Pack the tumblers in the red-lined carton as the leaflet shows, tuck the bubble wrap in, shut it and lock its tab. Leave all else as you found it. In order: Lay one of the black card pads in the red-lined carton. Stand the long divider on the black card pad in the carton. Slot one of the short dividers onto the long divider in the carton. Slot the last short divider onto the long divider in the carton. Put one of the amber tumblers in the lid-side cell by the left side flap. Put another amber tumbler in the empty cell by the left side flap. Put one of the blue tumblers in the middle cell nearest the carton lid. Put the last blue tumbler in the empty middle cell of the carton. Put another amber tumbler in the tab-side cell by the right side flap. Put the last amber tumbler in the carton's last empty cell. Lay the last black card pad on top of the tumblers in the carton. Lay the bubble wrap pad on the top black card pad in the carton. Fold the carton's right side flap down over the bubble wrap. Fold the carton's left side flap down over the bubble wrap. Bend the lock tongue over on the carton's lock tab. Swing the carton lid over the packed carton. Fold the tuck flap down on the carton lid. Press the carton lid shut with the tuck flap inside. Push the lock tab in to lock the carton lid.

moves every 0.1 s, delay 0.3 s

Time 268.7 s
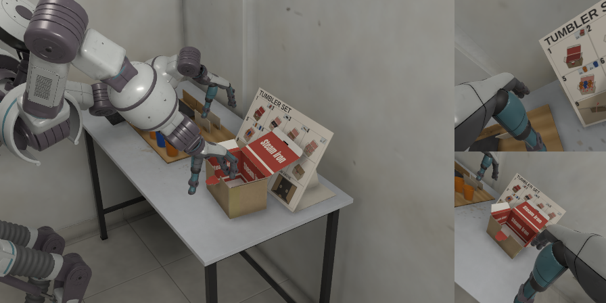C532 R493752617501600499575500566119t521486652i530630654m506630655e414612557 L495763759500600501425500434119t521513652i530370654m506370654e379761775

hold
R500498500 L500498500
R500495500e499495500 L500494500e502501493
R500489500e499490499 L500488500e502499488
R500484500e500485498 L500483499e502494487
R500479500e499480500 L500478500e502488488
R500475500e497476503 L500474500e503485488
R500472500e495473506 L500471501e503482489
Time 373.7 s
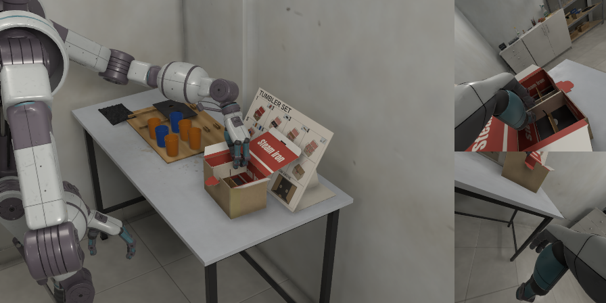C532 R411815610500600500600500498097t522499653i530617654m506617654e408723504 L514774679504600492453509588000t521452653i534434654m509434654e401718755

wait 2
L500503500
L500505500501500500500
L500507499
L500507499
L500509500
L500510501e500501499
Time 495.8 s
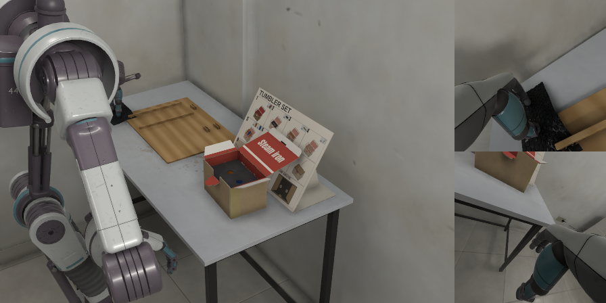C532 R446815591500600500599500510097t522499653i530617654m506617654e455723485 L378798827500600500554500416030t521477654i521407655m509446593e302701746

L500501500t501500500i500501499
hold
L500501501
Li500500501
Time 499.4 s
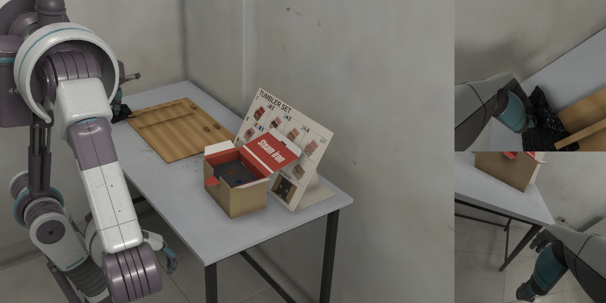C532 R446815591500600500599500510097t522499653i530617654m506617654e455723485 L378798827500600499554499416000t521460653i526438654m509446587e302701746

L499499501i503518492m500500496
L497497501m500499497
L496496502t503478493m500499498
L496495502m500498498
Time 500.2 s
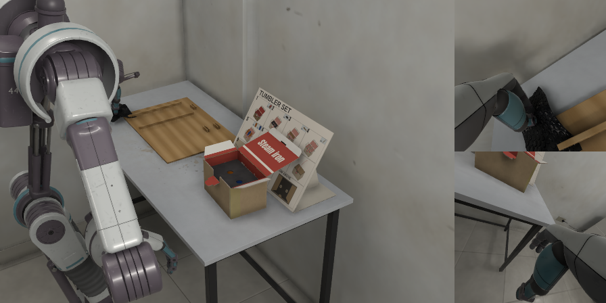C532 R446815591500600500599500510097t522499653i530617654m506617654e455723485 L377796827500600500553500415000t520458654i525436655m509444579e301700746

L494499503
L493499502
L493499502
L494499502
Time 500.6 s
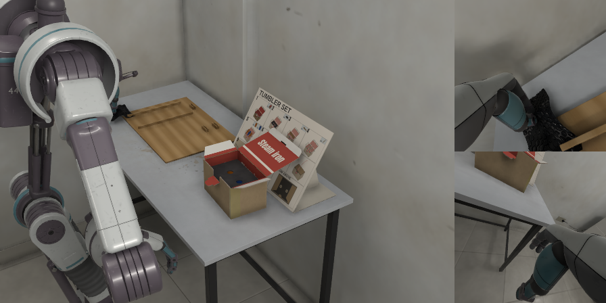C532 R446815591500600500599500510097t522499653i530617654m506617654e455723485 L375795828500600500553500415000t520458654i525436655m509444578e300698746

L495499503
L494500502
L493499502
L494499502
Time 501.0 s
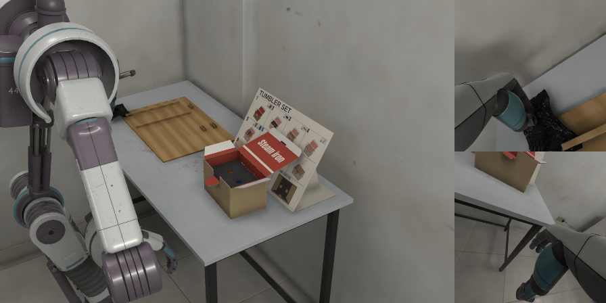C532 R446815591500600500599500510097t522499653i530617654m506617654e455723485 L373795829500600500553500415000t520458654i525436655m509444578e298696746

L494499503
L494499503
L494499502
L495499502
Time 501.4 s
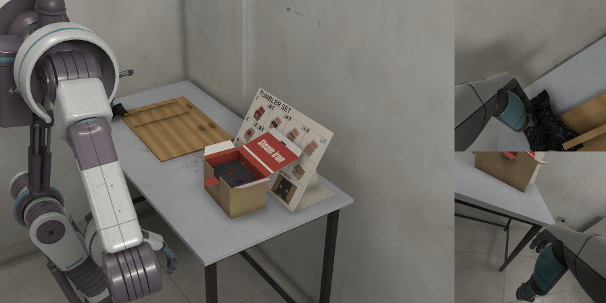C532 R446815591500600500599500510097t522499653i530617654m506617654e455723485 L371795830500600500553500415000t520458654i525436655m509444578e297695746

hold
hold
hold
R500490501t500501500i500499500m500499500
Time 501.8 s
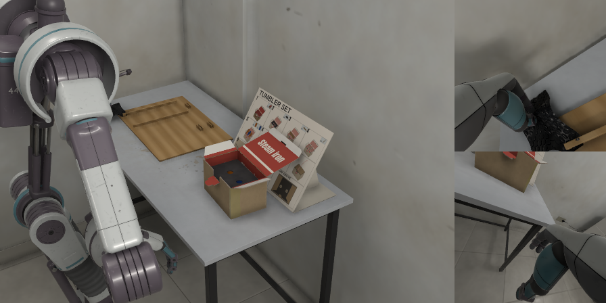C532 R446815591500600500599500511097t522499653i530617654m506617654e455723485 L369795831500600500553500415000t520458654i525436655m509444578e296694746

R500479502t500505500i500495500m500496500
R499465508500498500500t500505500i500495500m500495500
R497458518500496500500t500505500i500494500m500495500e506501504
R495460533500493500500t500505500i500494500m500495500e505514517
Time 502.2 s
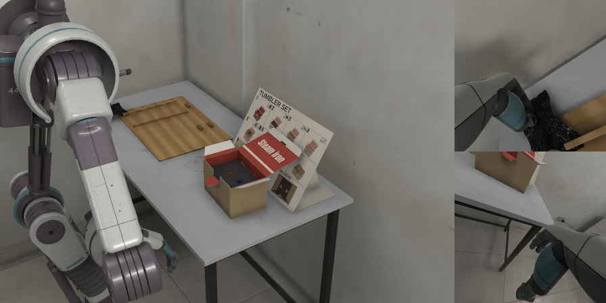C532 R446813591500600500599500511096t522500653i530616654m506616654e455723485 L369794831500600500553500415000t520458654i525436655m509444578e296694746

R494469546500491500500t500505500i500494500m500495500e502526529
R492482555500489500500t500505500i500494500m500495500e500535538
R492490559500488500500t500505500i500495500m500495500e500537545
R492496559500487500500t500505500i500495500m500495500e501535548
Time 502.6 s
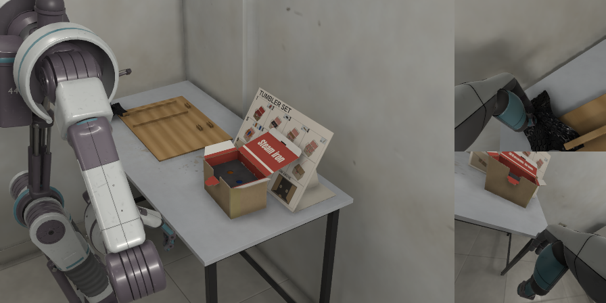C532 R444798600500600500598500517082t522506653i530608654m506610654e457724487 L369794831500600500553500415000t520458654i525436655m509444578e296694746

R492496560500487500500t500505500i500495500m500495500e502532550
R492497560500488500500t500505500i500495500m500495500e503528551
R492497560500488500500t500504500i500495500m500495500e504525553
R492496560501488500500t500504500i500495500m500495500e505521552
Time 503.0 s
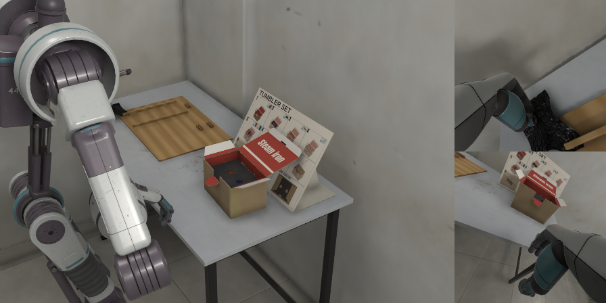C532 R442794620500600500595500531071t522512653i530602654m506604654e457738504 L369795831500600500553500415000t520458654i525436655m509444578e296694746

R492497560501487501500t500504500i500495500m500495500e506518552
R492497560501487501500t500504500i500495500m500495500e506515553
R492497560501487501500t500504500i500495500m500495500e506511553
R492496560501488500500t500504500i500495500m500495500e506509553
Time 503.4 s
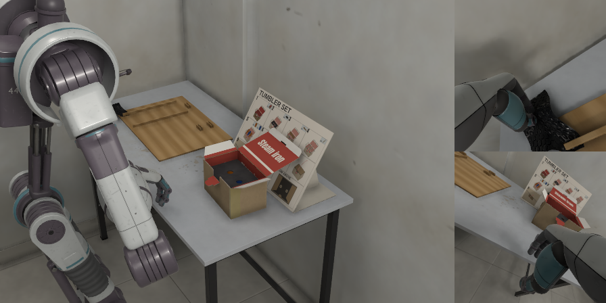C532 R439793647501600499587500549058t522517653i530595654m506597655e459749525 L369795831500600500553500415000t520458654i525436655m509444578e296694746

R492496560501488500500t500504500i500495500m500495500e506506553
R492497559501488501500t500504500i500495500m500495500e506503553
R492497559501487501500t500504500i500495500m500495500e506500552
R492497560501487501500t500504500i500495500m500495500e506498552
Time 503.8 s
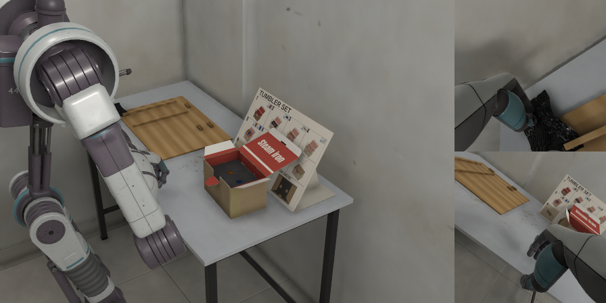C532 R436792672501600499577500563047t522522653i529588654m506591654e461754548 L369794831500600500553500415000t520458654i525436655m509444578e296694746

R492497559501488501500t500504500i500495500m500495500e504496552
R493496560501488500500t500505500i500495500m500495500e504494551
R493496560501488500500t499505500i500495500m500495500e503491550
R492497560501487501500t499505500i500495500m500495500e502490550
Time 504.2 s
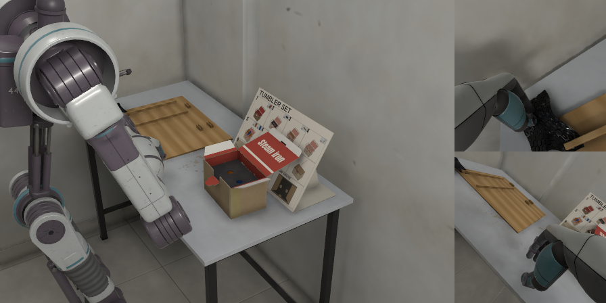C532 R433791693501600499566500575037t522526653i529583655m506585655e463755570 L369794831500600500553500415000t520458654i525436655m509444578e296694746

R492497559501487501500t500505500i500495500m500495500e501488549
R492498559501488501500t500505500i500495500m500495500e500486548
R493497560502488501500t500505500i500495500m500495500e502481549
R493497560502488501500t500505500i500495500m500495500e514469555
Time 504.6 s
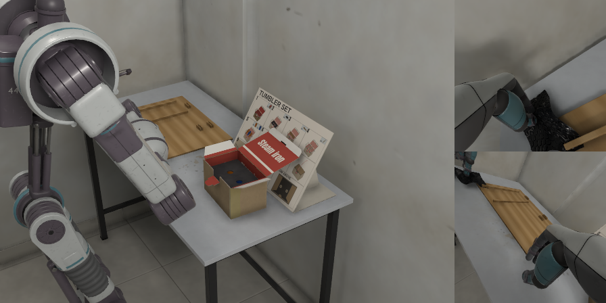C532 R430789720501600499551501586024t521533653i529576655m506578655e465751591 L369794831500600500553500415000t520458654i525436655m509444578e296694746

R493497559501488501500t500505500i500495500m500495500e523458560
R493497559501488500500t500505500i500494500m500495500e515459558
R493498559501488501500t500505500m500495500e498468551
R492498557501488501500t500505500m500495500e486475544
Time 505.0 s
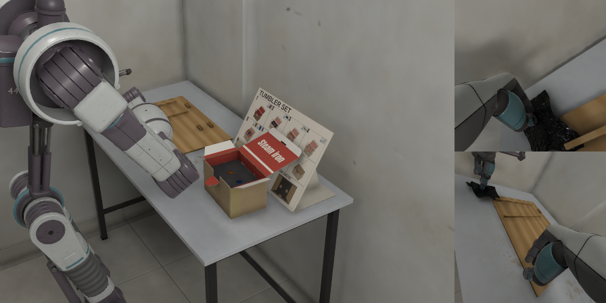C532 R426788744501600499535501594011t521539653i529570655m506572655e466743613 L369794831500600500553500415000t520458654i525436655m509444578e296694746

R494496552501489501500t500505500e483477540
R496497540502492501500t500505500e486482530
R498500526502495501500t500505500
R500506513t500503499i500498499m500499499
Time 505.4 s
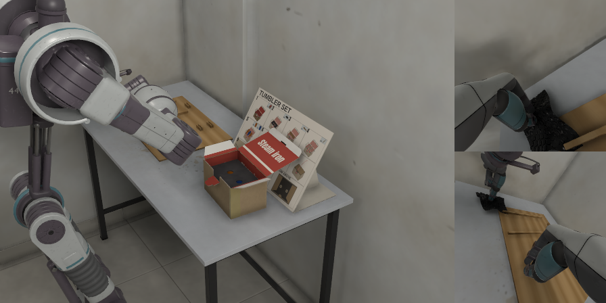C532 R424787767501600498519501598000t522545653i529565655m506565655e468729635 L369794831500600500553500415000t520458654i525436655m509444578e296694746

R501511504501499501500t501513495i500491496m500496497
R500516500t503524490i499483493m500492496
R500517499t502518493i499488495m500495498
R500516500t501509497i500493497m500499500
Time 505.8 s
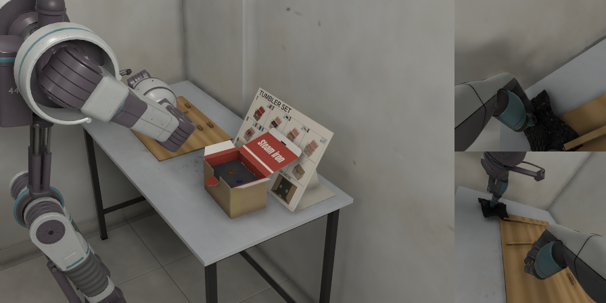C532 R423788777501600499512501599000t522549653i530564655m506564654e463723645 L369794831500600500553500415000t520458654i525436655m509444578e296694746

R501513500t501501499i502498499m500502501
R500507500t501499500i501499500m500503501
Rm500502501
hold
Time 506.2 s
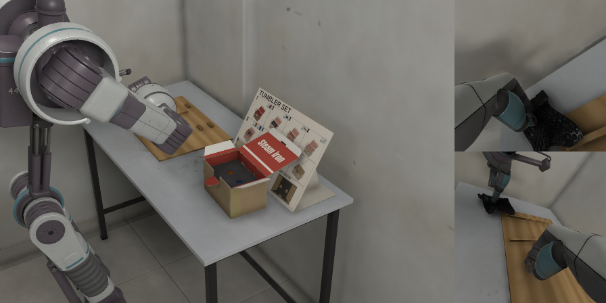C532 R423794777500600500512500599000t521551652i529564654m506561653e460725644 L368794831500600500553500415000t520458654i525436655m509444578e296694746

hold
hold
hold
R500502500
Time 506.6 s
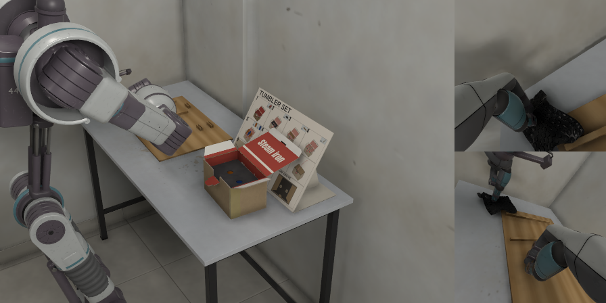C532 R423795777500600500512500599000t521549652i530564655m506563654e460725644 L369794831500600500553500415000t520458654i525436655m509444578e296694746

R500504500
R500505500
R500505500
R500505500t501502499i500498499
R500506500
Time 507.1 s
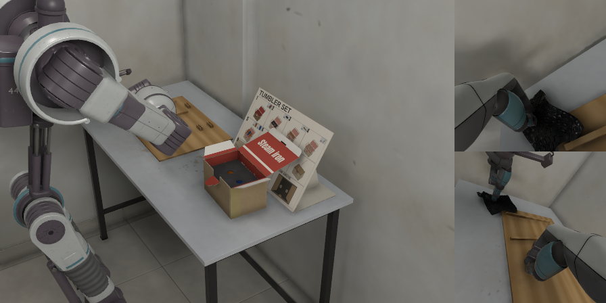C532 R423796777500600500512500599000t521549652i530564655m506563654e459725644 L369794831500600500553500415000t520458654i525436655m509444578e296694746

R500500500t501505499i500497499m500499500
Rt502518494i499488495m500495497
Rt504529488i499481491m501491495
Rt505530486i498479490m501491495
